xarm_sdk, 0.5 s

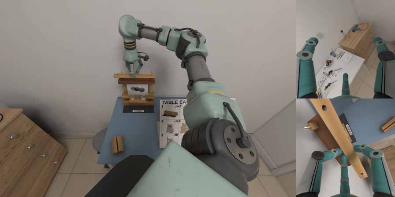R 533 -441 340, 4 -7 -100, 29 96 -6, 25, tips 0 -20 145, 29 14 147, -9 1 146. L 215 593 551, 95 9 -30, 8 -100 -4, 142, tips 0 82 147, 71 -41 147, -71 -41 147. Base. Head -48 43. Camera 80 -62 675, 49 -55 -68, -74 -67 0
right.set_servo_cartesian([533.2, -440.6, 340.2, -176.8, 3.1, 163.4])
right.set_gripper_position(149)
right.move_thumb(0.0, -19.5, 145.3)
right.move_index(29.1, 14.5, 147.2)
right.move_middle(-9.3, 0.6, 146.5)
left.set_servo_cartesian([214.6, 593.2, 550.8, -173.1, -72.3, -2.1])
left.set_gripper_position(850)
left.move_thumb(0.0, 82.0, 146.6)
left.move_index(71.1, -41.0, 146.5)
left.move_middle(-71.1, -41.0, 146.5)
base.move(0.0, 0.0, 0.0)
head.move(-48.1, 42.7)

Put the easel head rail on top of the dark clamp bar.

right.set_servo_cartesian([555.7, -467.0, 340.2, -177.0, 2.5, 163.4])
right.set_gripper_position(62)
right.move_thumb(0.0, -19.9, 145.3)
right.move_index(21.5, 11.9, 145.1)
right.move_middle(-1.4, 0.9, 143.7)
left.set_servo_cartesian([214.5, 593.3, 550.7, -173.0, -72.2, -2.2])
head.move(-48.0, 42.7)
